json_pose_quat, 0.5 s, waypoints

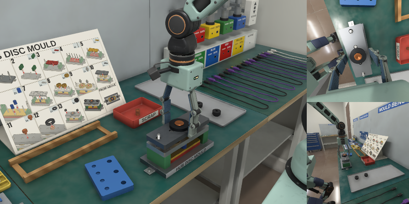R 394 14 103, 0 0 -100, 99 -10 0, 82. Base. Camera -21 633 561, 56 -69 -46, -77 -63 0
{"arm": {"position": [0.394, 0.014, 0.103], "rotation": [0.003, -0.743, -0.670, -0.001], "gripper": 0.082}, "base": [0.000, 0.000, 0.000]}

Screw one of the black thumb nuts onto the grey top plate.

{"arm": {"position": [0.395, -0.001, 0.144], "rotation": [0.002, -0.743, -0.670, -0.002], "gripper": 0.043}}
